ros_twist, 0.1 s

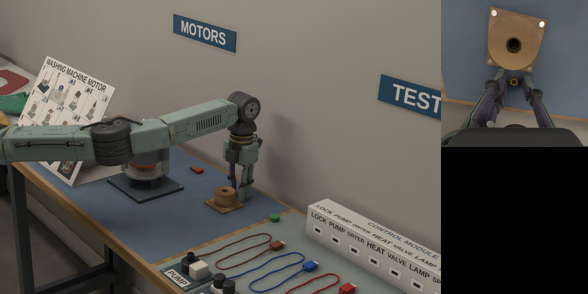R 803 -341 20, 0 0 -100, -19 98 0, 28. Base. Camera -238 -1481 791, 60 70 -38, 77 -64 4

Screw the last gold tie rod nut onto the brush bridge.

twist: {linear: {x: -0.001, y: -0.001, z: 0.005}, angular: {x: -0.02, y: -0.08, z: 0.00}}
gripper: {position: 0.000}
cmd_vel: {linear: {x: 0.000, y: 0.000}, angular: {z: 0.00}}
